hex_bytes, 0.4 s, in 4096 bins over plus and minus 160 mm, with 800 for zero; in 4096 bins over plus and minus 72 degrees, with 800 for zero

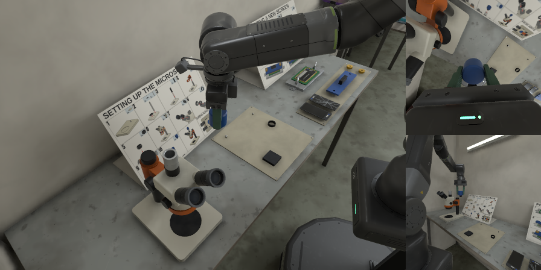R 25 479 531, 0 100 1, 14 -1 99, 47. Base. Camera 1564, -2 72 70, 100 3 0

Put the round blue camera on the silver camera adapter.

A9D3F453E8007FB703A8F800800800
